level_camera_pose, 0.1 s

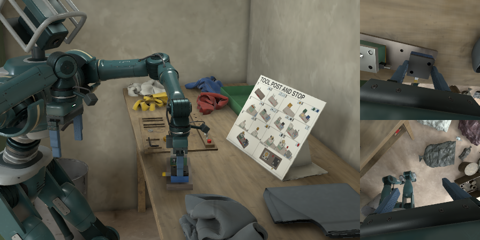R -290 460 1147, 0 100 0, -25 0 -97, 110. L 2 659 1429, 0 100 0, 3 0 -100, 57. Base. Camera 1519, 0 32 95, 100 0 0
R428615537500600500475500403110 L501665607500600500503500400057 B500500500

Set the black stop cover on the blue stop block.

L500666607500600500502500400048
